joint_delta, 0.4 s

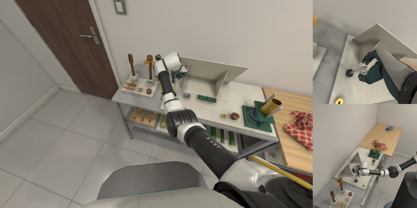R joints 48 -11 54 -35 -77 49, 664 -198 172, 0 0 -100, 74 -67 0, 39, tips 15 20 125, 24 72 126, 7 75 126, -10 40 66, -21 40 59. Torso joints 410. Base. Camera 71 -10 705, 60 -6 -80, -10 -99 0

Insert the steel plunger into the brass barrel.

R496501492498512507490t500502500i499499500m500496500r500499500l500499500 B500500500
